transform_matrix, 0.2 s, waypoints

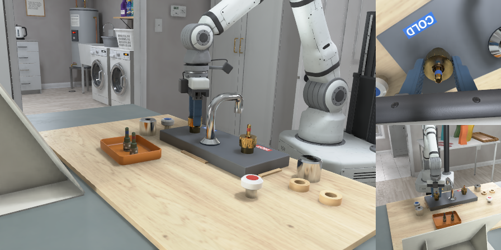R 535 115 878, -1 0 -100, 0 100 0, 39. Camera 765 1055 1117, -21 -94 -26, -98 21 3
matrix: -1.000 -0.003 -0.010 0.535 -0.003 1.000 0.004 0.115 0.010 0.004 -1.000 0.878; gripper: 0.039

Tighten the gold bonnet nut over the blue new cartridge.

matrix: -0.995 0.098 -0.010 0.535 0.098 0.995 0.005 0.115 0.010 0.004 -1.000 0.878; gripper: 0.000
